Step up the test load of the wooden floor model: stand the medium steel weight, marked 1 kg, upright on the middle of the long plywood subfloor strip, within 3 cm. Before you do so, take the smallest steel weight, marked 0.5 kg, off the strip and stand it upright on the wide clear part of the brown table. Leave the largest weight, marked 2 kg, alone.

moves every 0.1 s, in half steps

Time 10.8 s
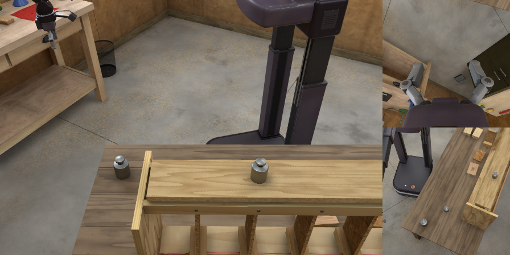C540 R364653561500600500522500402070e388604570

hold
R506500495498502501500
R514500486497504505500
R534498468493510511500
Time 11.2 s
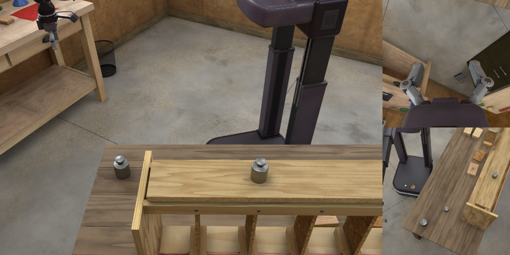C540 R366653559497600498520499402070e390604569

R556498451488516514500
R575496433484522518500
R586492422478524520500
R593488414472526519500
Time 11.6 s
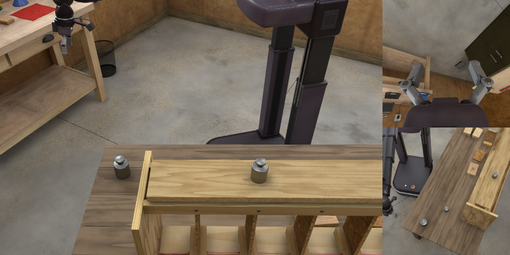C540 R382652544483598487504487401070e410604562

R594486416470526516500
R594484416469526512500
R592482417467524510500
R591480415467524506500
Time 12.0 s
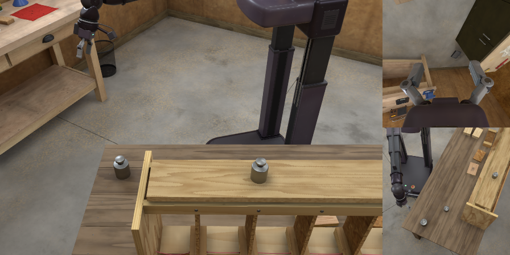C540 R402648525470590469488465407070e435604555

R593478414465522504500
R594476413464522500500
R596476414463520496500
R594476416464518493500
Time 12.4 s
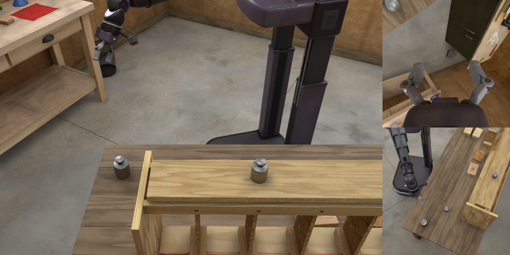C540 R423643507464580452474443423070e457604547

R592476417467518490500
R591478415467516488500
R593478414468514485500
R594480416470514481500
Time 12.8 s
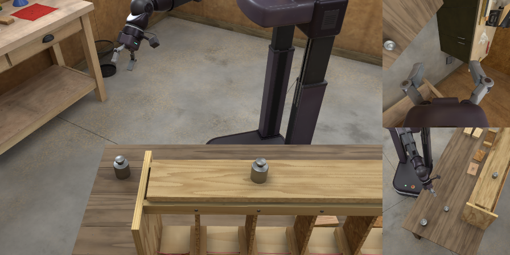C540 R443639489465571439459430442070e475604538

R594480416470514478500
R594482416473512475500
R594486413476512473500
R594488413478510472500
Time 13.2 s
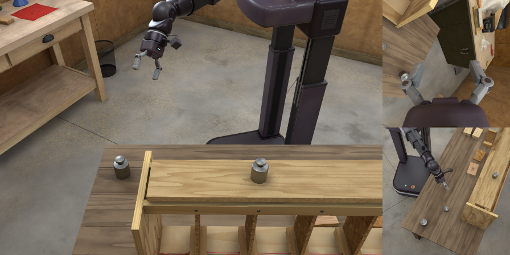C540 R463635470471564429441430461070e491604527

R596490414481510469500
R596494414482510468500
R596496414487510467500
R596498414490510465500
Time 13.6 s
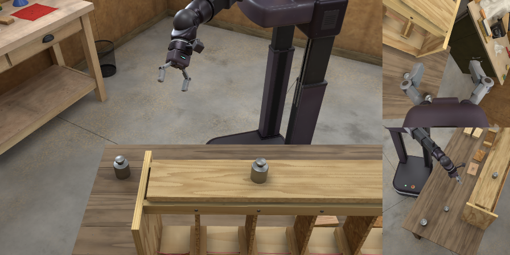C540 R484634452479562424423442474070e504604514

R594498416491510466500
R596500414493510465500
R594500416494508464500
R593500414494508464500
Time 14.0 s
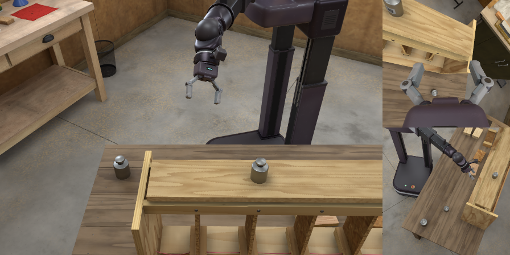C540 R505634434490562422408464483070e517604498

R596500414496510465500
R594500416498510466500
R591500418498510466500
R581498428498508468500
